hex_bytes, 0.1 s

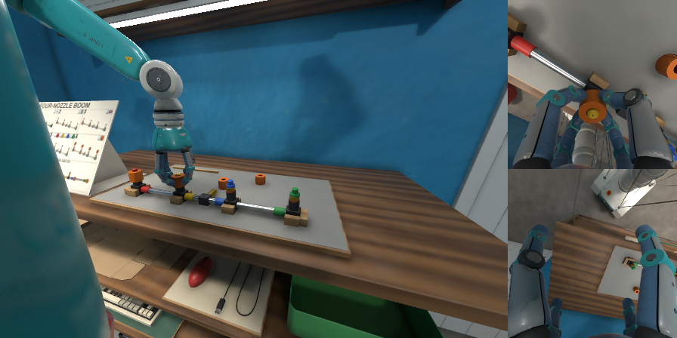R 264 -126 124, 0 100 0, -68 0 73, 126, tips 0 -73 123, 72 0 123, 0 72 123, -72 0 123. L -186 159 387, -1 100 1, 45 -1 89, 24, tips 0 19 122, 18 0 123, 0 -19 122, -19 0 122. Base. Head 47 19. Camera 234, 0 33 95, 100 0 0

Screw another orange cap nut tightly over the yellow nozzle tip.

80080080080080080000080080080080080080080080080080080080080A7F97F58107E7A1CED9800800800800800800800800800800800800800800800800800
